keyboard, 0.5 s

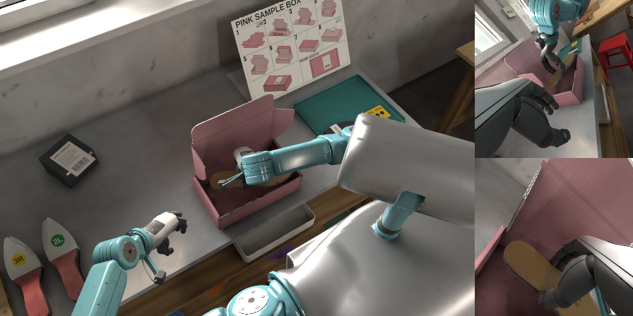R 13 1039 653, 0 100 0, -17 0 99, 54, tips 15 12 124, 21 81 125, 4 82 125. L -153 996 443, 15 98 12, -41 17 -90, 40, tips 15 -19 124, 21 -74 125, 4 -75 125. Base. Camera 1931, 0 82 57, 100 0 0

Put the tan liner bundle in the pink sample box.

R> a8 f70 w13 e1 x15 L> d1 x1
